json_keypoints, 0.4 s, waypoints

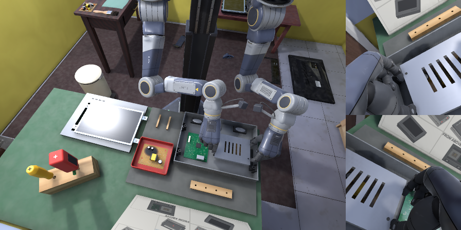R 480 70 903, 3 19 -98, 99 -16 0, 29, tips 15 16 124, 15 77 125, 6 44 74, -10 40 66, -21 39 59. L 504 221 901, -3 -19 -98, -99 16 0, 29, tips 15 -17 125, 15 -77 125, 6 -44 74, -10 -40 66, -21 -39 60. Base. Camera 760 -86 1576, -52 -3 -86, -8 100 1
{"right": {"points": [476.5, 46.2, 1020.5, 455.4, 73.4, 903.0, 503.9, 65.6, 902.7], "thumb": [14.8, 16.5, 124.2], "index": [15.2, 77.5, 125.0], "middle": [6.3, 43.8, 74.3], "ring": [-9.7, 40.3, 65.7], "little": [-21.0, 39.5, 59.3]}, "left": {"points": [507.0, 244.1, 1018.9, 479.6, 224.5, 901.1, 527.8, 217.0, 901.3], "thumb": [14.9, -16.6, 124.8], "index": [14.9, -77.1, 124.6], "middle": [6.2, -43.6, 74.5], "ring": [-9.6, -40.5, 65.7], "little": [-21.4, -39.0, 60.1]}, "base": [0.0, 0.0, 0.000]}

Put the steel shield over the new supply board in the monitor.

{"right": {"points": [475.6, 48.5, 1012.1, 454.9, 75.3, 894.4, 502.7, 67.9, 894.3], "thumb": [18.8, 17.0, 124.7], "index": [15.4, 77.7, 125.1], "middle": [6.5, 43.9, 73.8], "ring": [-9.5, 39.9, 65.8], "little": [-21.5, 39.5, 59.4]}, "left": {"points": [505.9, 242.1, 1009.7, 477.7, 221.5, 892.3, 525.6, 214.4, 892.1], "thumb": [19.9, -17.1, 124.5], "index": [15.3, -76.7, 124.9], "middle": [6.5, -43.7, 73.5], "ring": [-9.7, -40.7, 65.0], "little": [-20.8, -39.3, 59.7]}, "base": [0.1, -0.3, 0.000]}
